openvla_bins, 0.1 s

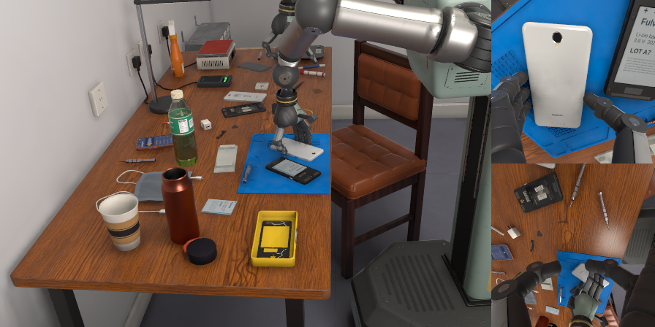R 116 -332 1687, -9 87 49, 100 8 5, 29, tips 0 -24 129, 23 102 130, 0 22 131, -23 102 129. L 130 -48 1582, 8 86 51, -67 43 -61, 74, tips 0 23 141, 23 -69 147, 0 -69 147, -23 -69 147. Base. Camera 770, -8 -87 -49

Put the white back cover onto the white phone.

128 128 128 128 128 128 58 128 128 128 128 128 128 128 128 128 128 128 128 128 127 128 128 128 128 163 128 129 129 128 128 128 128 128 128 128 128 128 128 128 128
